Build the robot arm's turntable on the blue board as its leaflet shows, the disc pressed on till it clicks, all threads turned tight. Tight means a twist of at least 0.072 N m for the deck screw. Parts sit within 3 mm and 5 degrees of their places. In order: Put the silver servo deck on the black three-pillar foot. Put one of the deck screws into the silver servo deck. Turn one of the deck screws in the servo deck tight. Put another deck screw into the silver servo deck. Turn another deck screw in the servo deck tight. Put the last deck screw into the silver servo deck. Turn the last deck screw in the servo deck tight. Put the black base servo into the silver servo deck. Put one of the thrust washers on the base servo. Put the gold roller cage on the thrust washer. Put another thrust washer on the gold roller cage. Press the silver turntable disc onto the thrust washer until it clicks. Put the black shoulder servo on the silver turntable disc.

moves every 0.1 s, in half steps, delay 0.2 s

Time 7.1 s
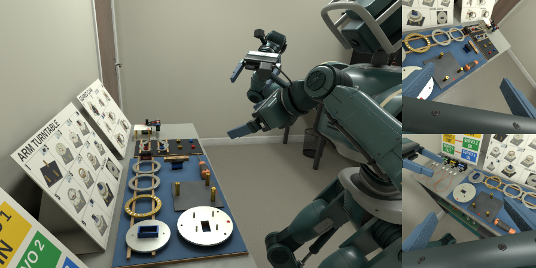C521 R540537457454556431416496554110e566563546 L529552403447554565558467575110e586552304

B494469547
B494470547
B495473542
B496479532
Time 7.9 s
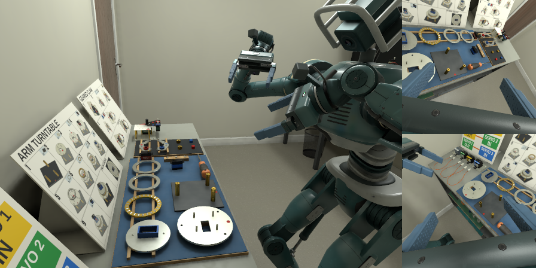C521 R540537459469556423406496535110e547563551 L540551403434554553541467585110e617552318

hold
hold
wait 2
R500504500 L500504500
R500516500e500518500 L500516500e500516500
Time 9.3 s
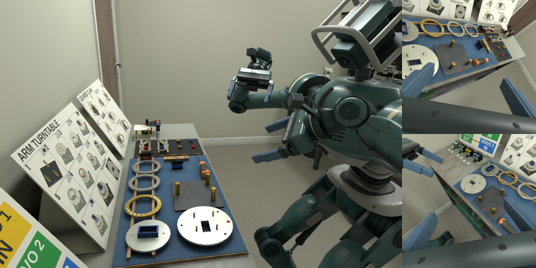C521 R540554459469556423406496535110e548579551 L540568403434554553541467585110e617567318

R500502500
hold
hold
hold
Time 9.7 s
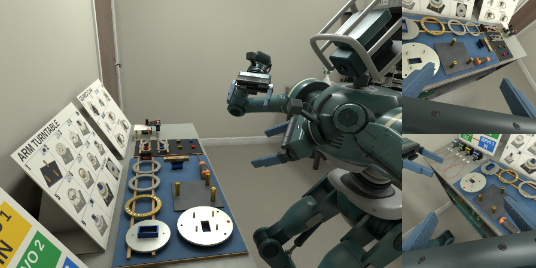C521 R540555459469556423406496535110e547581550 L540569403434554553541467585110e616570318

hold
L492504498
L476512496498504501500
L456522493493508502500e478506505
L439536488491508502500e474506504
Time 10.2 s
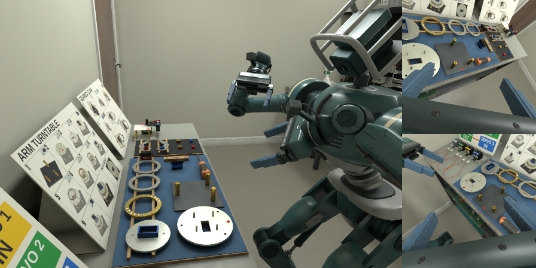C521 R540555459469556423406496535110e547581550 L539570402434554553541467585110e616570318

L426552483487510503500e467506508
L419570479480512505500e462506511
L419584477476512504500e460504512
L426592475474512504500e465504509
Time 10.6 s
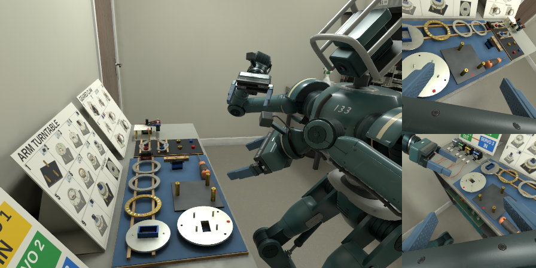C521 R540555459469556423406496535110e547581550 L525579400437557553548475584110e610572319

L437592473474512504500e466502512
L451580475474510504500e473502510
L466562479479508503500e480498507
L481540487487506503500e488502505
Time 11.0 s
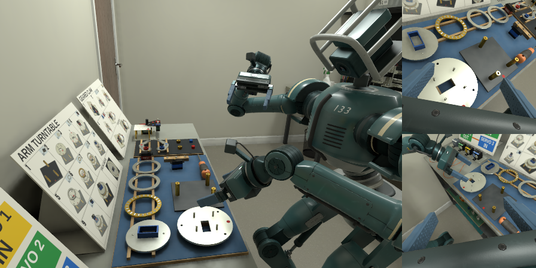C521 R540555459469556423406496535110e547581550 L510599394441565547557492582110e602573322

L491516494e495502503
L499506498498500500500e498500501
L500500500
hold
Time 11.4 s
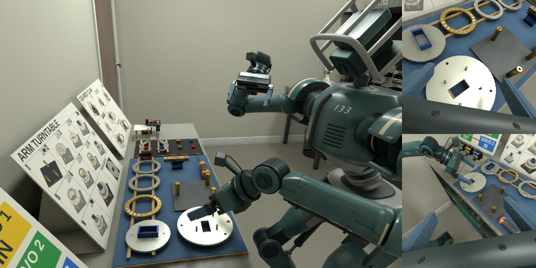C521 R540555459469556423406496535110e547581550 L506606392441568544560500580110e599573323

L502500500500500500482
L500506500
L498514500500498500500
L496524499
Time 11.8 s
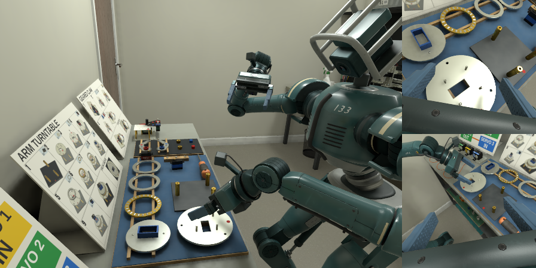C521 R540555459469556423406496535110e547581551 L506606392441568544560500580102e598573323

L499528498500498500500
L499530498
L500530500
L500528500
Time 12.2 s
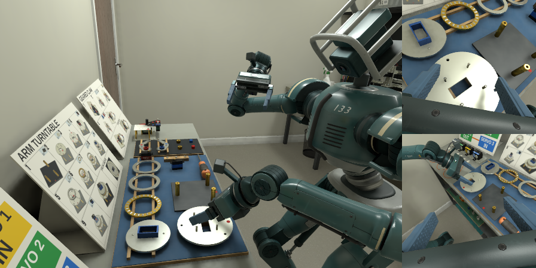C521 R540555459469556423406496535110e547581551 L505612391441568543558500581092e599575323

L500522500
L500512500
hold
hold
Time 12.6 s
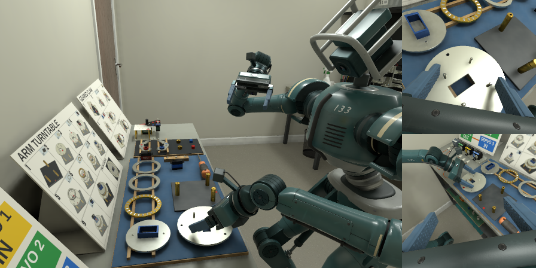C521 R540555459469556423406496535110e547581551 L506617391441568543559500581092e599577324

L500498500500500500460
L500498500500500500460
L500500500500500500460
L500500500500500500460
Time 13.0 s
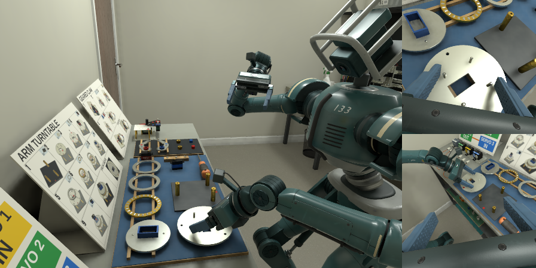C521 R540555459469556423406496535110e547581551 L506617391441568543558500581081e599577324

L500500500500500500490
L500490500500500500490
L500478500500500500490
L499460504
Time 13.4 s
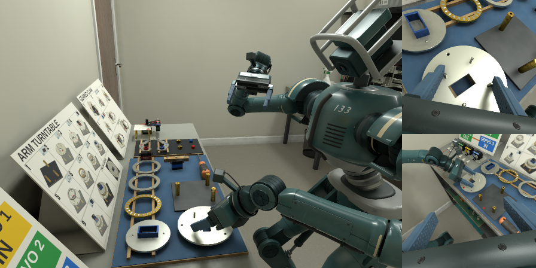C521 R540555459469556423406496535110e547581551 L506617391441569543558500581078e599577324

L498448508502498500500
L496448524
L493456544500498500500
L490472563e453492521
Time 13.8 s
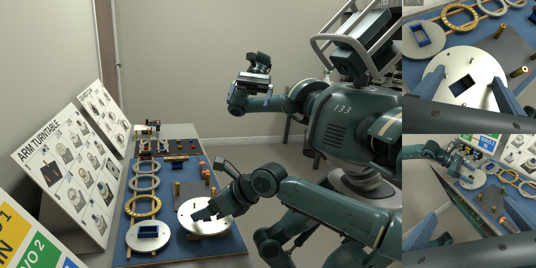C521 R540555459469556423406496535110e547581551 L505608393440568542558499582078e598575324

L486488577500498502500e442500533
L489498574e448506532
L491498558502498500500e457502530
L496498532e477502517
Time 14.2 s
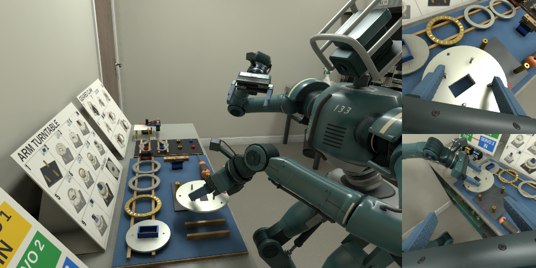C521 R540555459469556423406496535110e547581550 L503603409440568541557500582078e585574330

L499498512
hold
hold
L496500522
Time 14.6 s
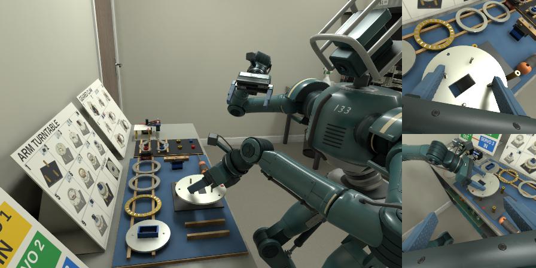C521 R540555459469556423406496535110e547581550 L502603413440568541556500583078e582574333

L492502546
L490506563498500500500
L491506568
L492506556
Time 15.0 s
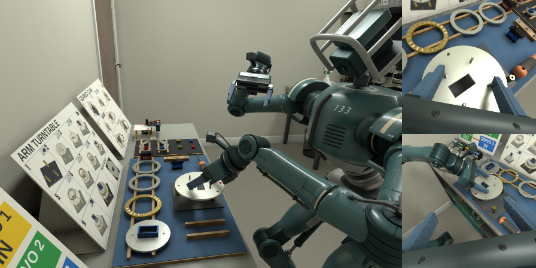C521 R540555459469556423406496535110e547581550 L501604420440568541556500583078e579575335

L494508538
L497506518
hold
hold
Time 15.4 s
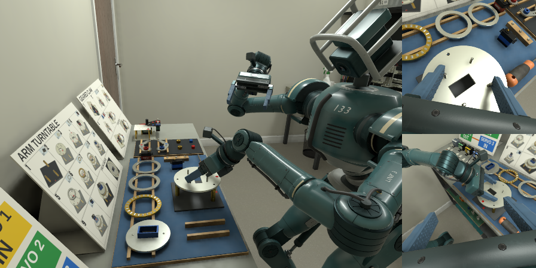C521 R540555459469556423406496535110e547581550 L499606430440569541556500583078e571577344

L500502498
L500504498
L500506498
L500506498
L500506500
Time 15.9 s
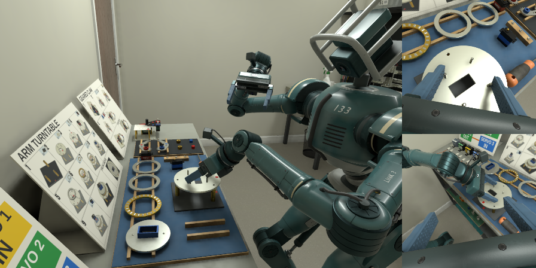C521 R540555459469556423406496535110e547581550 L499606430440569541556500583078e571578344

L500506500
L500508500
hold
hold
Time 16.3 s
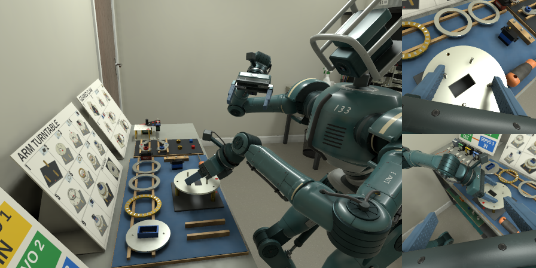C521 R540555459469556423406496535110e547581550 L499608430439568541556500583078e571579344

L500506500500500500513
hold
hold
hold
R500500500500500500460 L502498499
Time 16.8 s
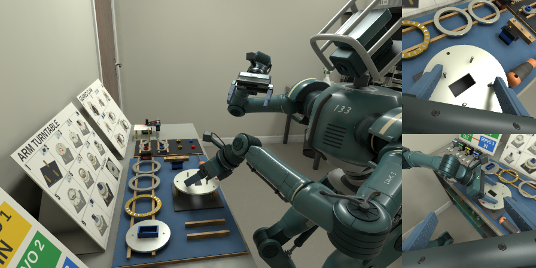C521 R540555459469556423406496535110e547581550 L499608430439568541556500583089e571579344

R500500500500500500460 L501484496
R500500500500500500460 L502470490
R500500500500500500460 L509462473500498500500e514474477
R500500500500500500460 L514462452500494502500e528472464
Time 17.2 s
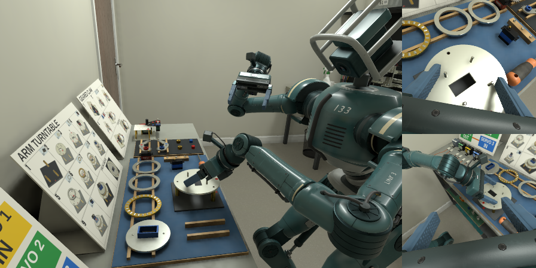C521 R540555459469556423406496535094e547581550 L499606430439568541556500583091e572577343

R500500500500500500460 L521468427500492502500
R500500500500500500460 L524476413502492500500
R500500498500500500460 L526480406502492500500
R500500500500500500463 L529482404500492502500
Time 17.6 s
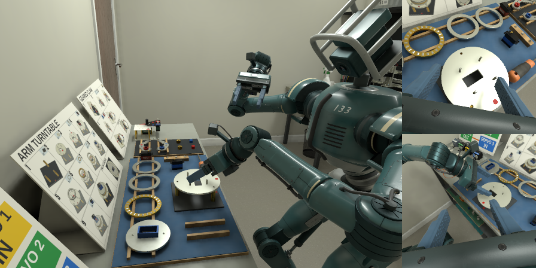C521 R540555459469556423406496535063e547581551 L502599420437568539553501585091e577573336

L529482404500490502500
R500500500 L527482404501490502500
L527482402502490500500
L527480404500492500500
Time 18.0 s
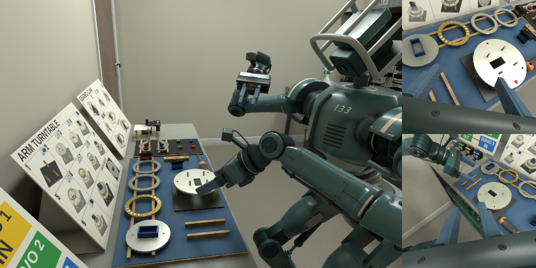C521 R540555459469556423406496535027e547581551 L508595399434567535547501588091e594571325

L529482404500492500500
L527482402501490502500
L526482406501490502500
L525482411500492502500
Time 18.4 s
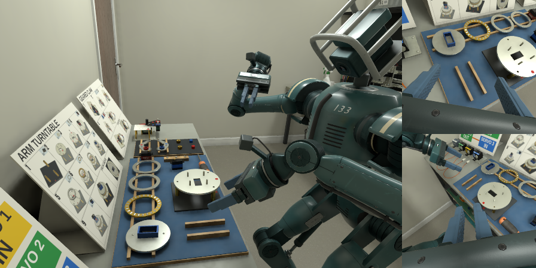C521 R540555459469556423406496535017e547581551 L515590375431565530540500592091e618566317

L521486425500494500500
L517488442500494500500
L508494469
L502498490
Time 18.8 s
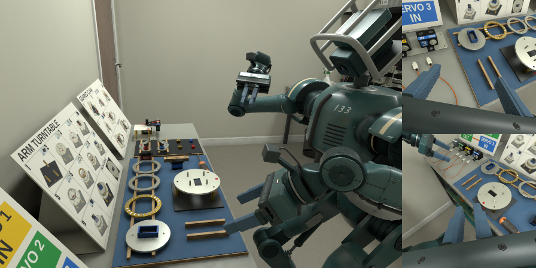C521 R540555459469556423406496535017e547581551 L520587359428564527535500593091e628564316

hold
hold
hold
R496502499502500500500
R488506497506496501500
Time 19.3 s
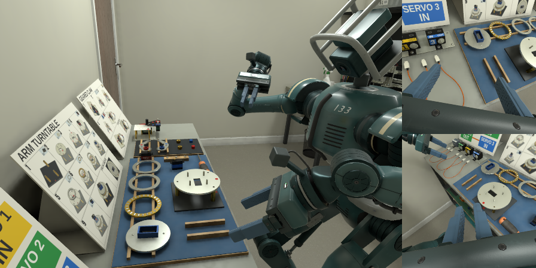C521 R540555459469556423406496535017e547581551 L521586355428564526534500594091e631563316

R479514495512492503500e496494499
R467524493518490503500e494488499
R454534494522488504500e493488494
R444544494528482505500e491486494
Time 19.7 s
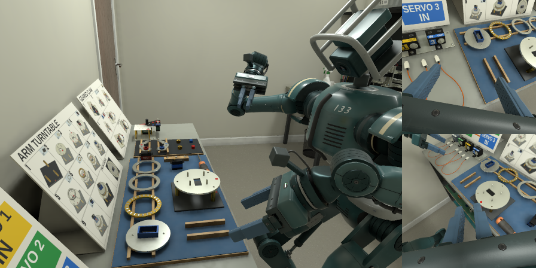C521 R535558457472562427405492530017e546579550 L521586355428564526534500594091e631563316

R437556496533478507500e491480496
R429570502536478505500e490478491
R425580512538476504500e491478494
R424590524540474504500e493476496
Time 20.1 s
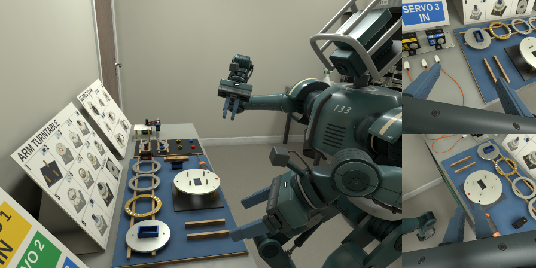C521 R522570457479577440402483512017e544576548 L521586355428564526534500594091e631563316

R425596536543472503500e493472496
R425598551543472501500e493478494
R431592561540472498500e493476494
R438588571538474497500e495474497
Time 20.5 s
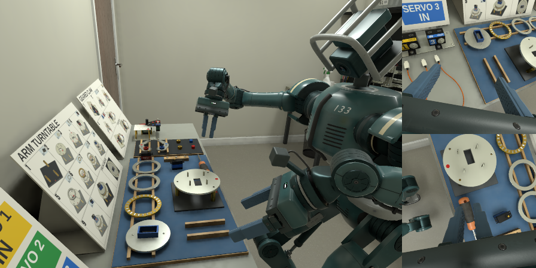C521 R505590464488592463403482486017e542570547 L521586355428564526534500594091e631563316

R445578579536476497500e497480497
R452566581532478496500e495482495
R462554577526482494500e496482499 Le502496499
R473538565520486495500e497486497
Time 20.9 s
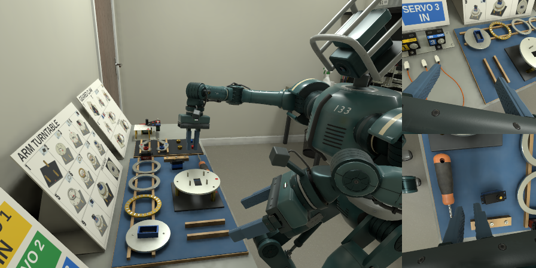C521 R494606477495599485406491467017e541567546 L521586355428564526534500594091e631563316

R481526551516490496500e500490500
R488518532511494499500e500494500
R494506515
R499500504502498500500
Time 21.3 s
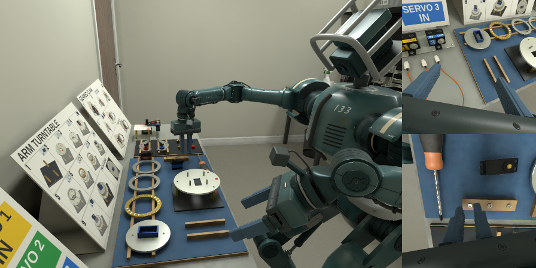C521 R488614491500600499410500457017e541564546 L521586355428564526534500594091e631563316

hold
hold
hold
R500502498
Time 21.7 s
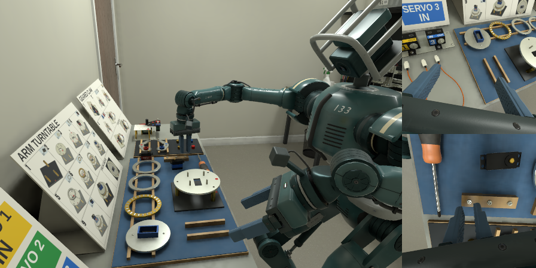C521 R488614491500600500410500456017e541563546 L521586355428564526534500594091e631563316

R501506494
R500510492
R500512492
R501514494
R501514496
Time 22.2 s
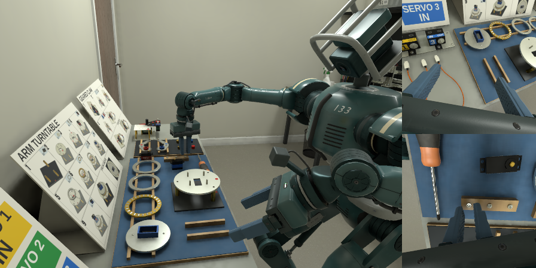C521 R488616490500600500410500456017e541564545 L521586355428564526534500594091e631563316

R500514498
R500510500
R500506500
R500502502500500500483
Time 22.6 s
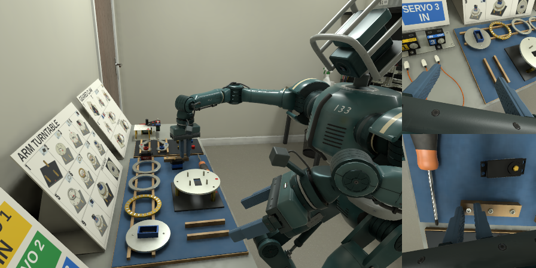C521 R488619489500600500410500456017e540565545 L521586355428564526534500594091e631563316

hold
hold
hold
R500498500
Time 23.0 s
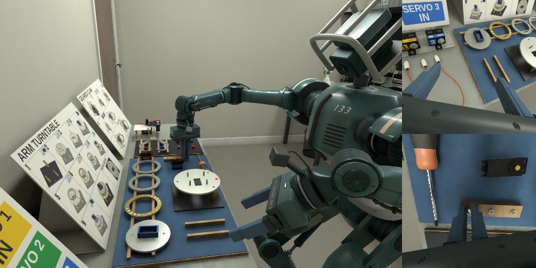C521 R488619489500600500410500456008e540566545 L521586355428564526534500594091e631563316

R500486498500496500500
R500470498500488500500
R500448500500470500500
R500430498500452500500
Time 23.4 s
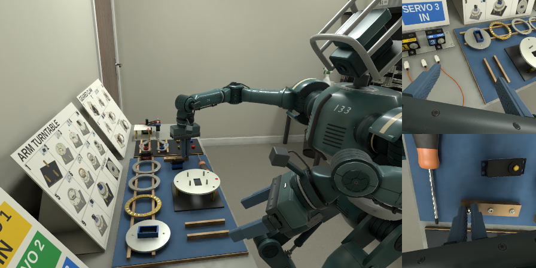C521 R488616489500600500412500453008e540564545 L521586355428564526534500594091e631563316

R503426486500438500500
R507434471500428500500
R517456449500426500500
R525476426500426500500
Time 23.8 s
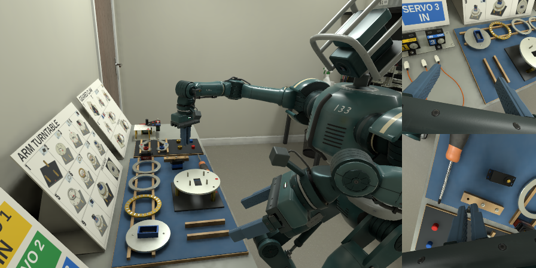C521 R489603487500600500435500424008e540560544 L521586355428564526534500594091e631563316

R533490411500430500500
R535498406500432500500
R536500402498432500500
R536502400498432500500
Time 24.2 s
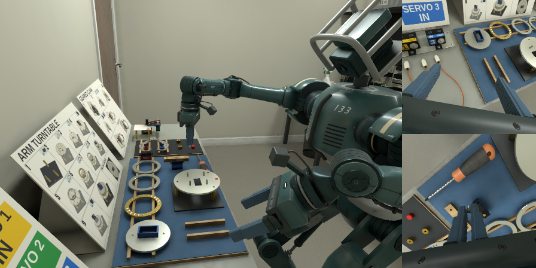C521 R496598469499600500491500400008e535557532 L521586355428564526534500594091e631563316

R536500402500432500500
R535500404500432500500
R535500404498432500500
R536500402498432500500
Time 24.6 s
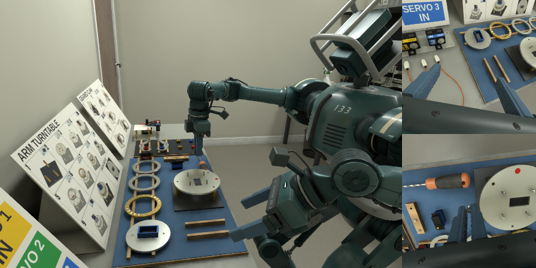C521 R503598450500600500535501407008e532557521 L521586355428564526534500594091e631563316

R535502404500432500500
R532504409500436502500
R525512426498448501500
R520520447498462500500
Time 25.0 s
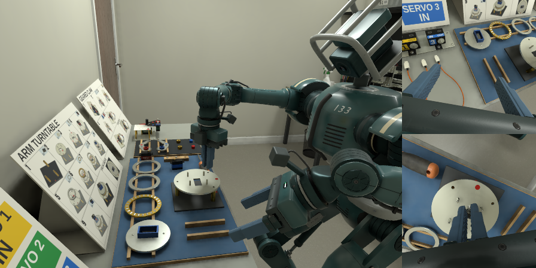C521 R511598429500600501577500436008e531556503 L521586355428564526534500594091e631563316

R511526472500480500500
R505526489500492500500
R500516498
hold
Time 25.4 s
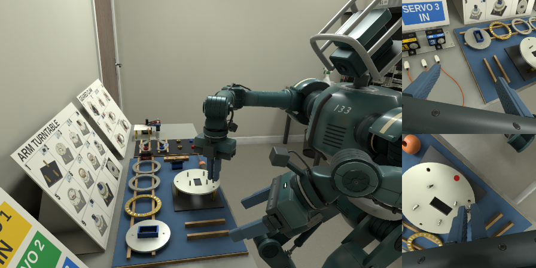C521 R514603419500600500590500456008e532558493 L521586355428564526534500594091e631563316

hold
hold
R501502502
R501504502500498502500
R501504502500496502500
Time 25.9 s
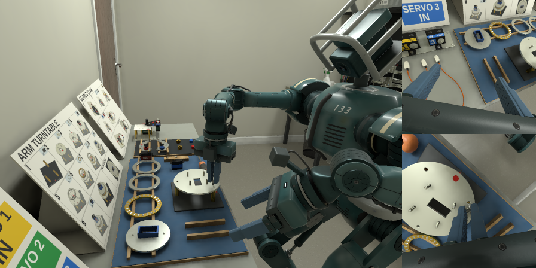C521 R514604419500600500590500456008e532559493 L521586355428564526534500594091e631563316

R503504503
R503506503500498500500
R501508502
R500508502
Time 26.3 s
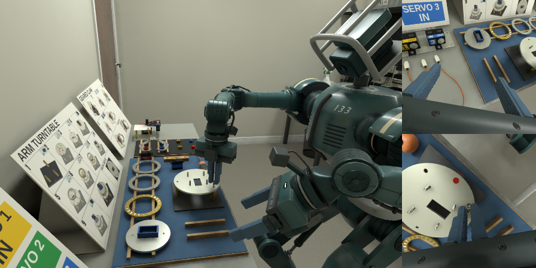C521 R515605420499600500591500458008e532559494 L521586355428564526534500594091e631563316

R500510500
R500510500
R500510500
R500508500
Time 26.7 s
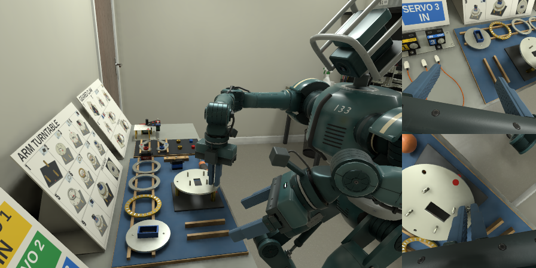C521 R515607420499600500591500459008e531561494 L521586355428564526534500594091e631563316

R500508500500506500500
R500504500500546500500
R500504500500588500500
R500504500500608498500
